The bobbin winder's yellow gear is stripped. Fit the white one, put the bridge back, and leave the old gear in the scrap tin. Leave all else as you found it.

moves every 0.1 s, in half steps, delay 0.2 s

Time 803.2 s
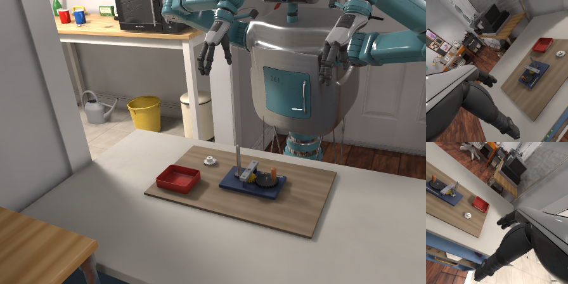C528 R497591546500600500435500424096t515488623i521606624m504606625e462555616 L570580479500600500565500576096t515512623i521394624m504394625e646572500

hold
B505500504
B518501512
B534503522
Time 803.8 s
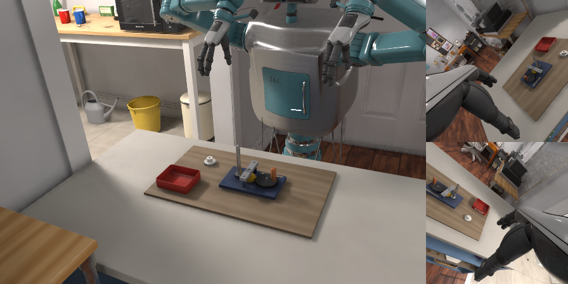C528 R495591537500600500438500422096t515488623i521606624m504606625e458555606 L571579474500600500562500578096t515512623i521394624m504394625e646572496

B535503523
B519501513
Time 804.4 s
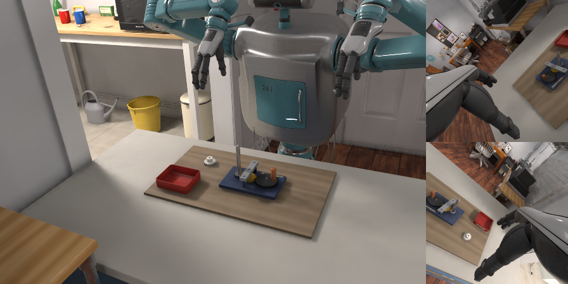C528 R493591519500600500443500418096t515488623i521606624m504606625e451555585 L573579460500600500556500583096t515512623i521394624m504394625e646572488

hold
hold
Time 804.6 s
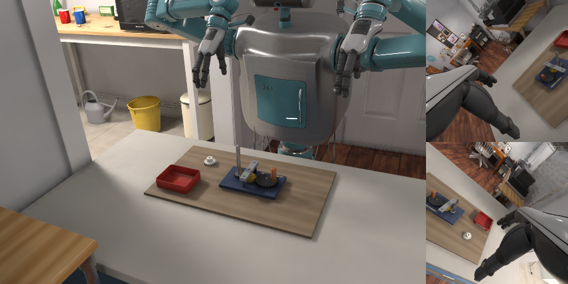C528 R493591519500600500443500418096t515488623i521606624m504606625e451555585 L573580460500600500556500583096t515512623i521394624m504394625e646572489

hold
Rm500498500
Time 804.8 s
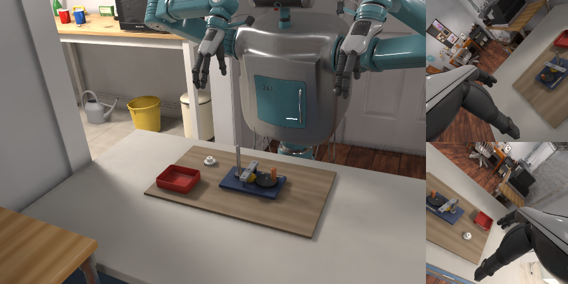C528 R493591519500600500443500418096t515488623i521606624m504606625e451555585 L573580460500600500556500583096t515512623i521394624m504394625e646572489

Ri498500500m500481499
Ri496500500m500456485
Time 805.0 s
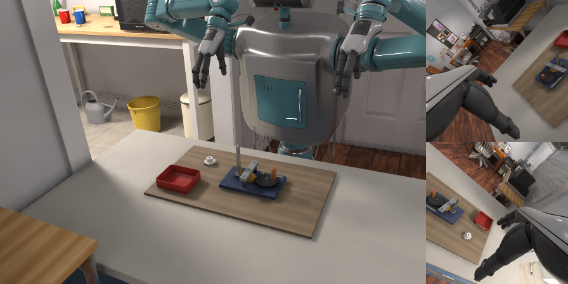C528 R493591519500600500443500418096t515488623i521606624m504606625e451555585 L573580460500600500556500583096t515512623i521394624m504394625e646572489

Ri495500500m501445462
Rm502460457
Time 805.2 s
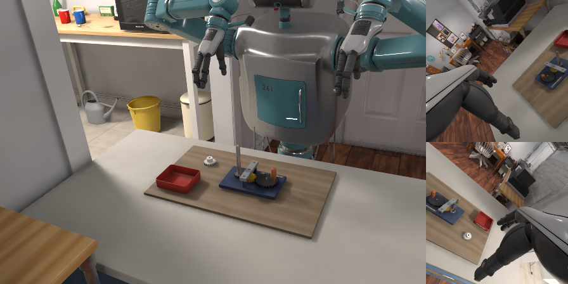C528 R493591519500600500443500418096t515488623i520606624m504593625e451555585 L573580460500600500556500583096t515512623i521394624m504394625e646572489

Ri498500500m502483469
Rm501496487
